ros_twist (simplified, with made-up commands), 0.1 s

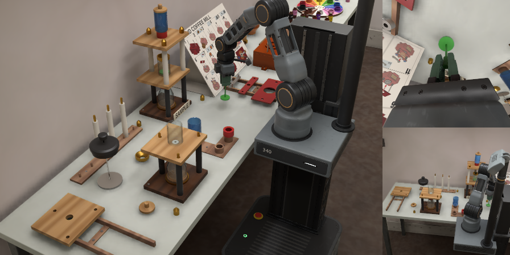R -109 -381 953, 0 0 -100, 71 70 0, 11. Base. Camera 1568 478 2006, -70 -44 -57, -51 86 -3

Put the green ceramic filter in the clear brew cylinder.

twist: {linear: {x: 0.166, y: 0.059, z: 0.149}, angular: {x: -0.02, y: 0.03, z: -0.62}}
gripper: {position: 0.000}
cmd_vel: {linear: {x: 0.000, y: 0.000}, angular: {z: 0.00}}
